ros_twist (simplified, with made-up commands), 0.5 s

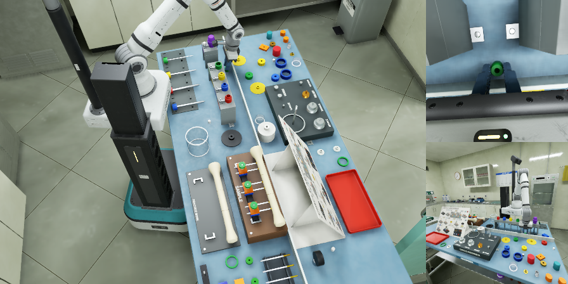R 344 -378 32, -6 20 -98, 95 30 0, 21. Base. Camera -1108 -520 1466, 56 10 -82, 10 -99 -5

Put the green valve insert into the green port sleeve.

twist: {linear: {x: -0.023, y: 0.007, z: 0.177}, angular: {x: -0.04, y: -0.02, z: 0.00}}
gripper: {position: 0.000}
cmd_vel: {linear: {x: 0.000, y: 0.000}, angular: {z: 0.000}}
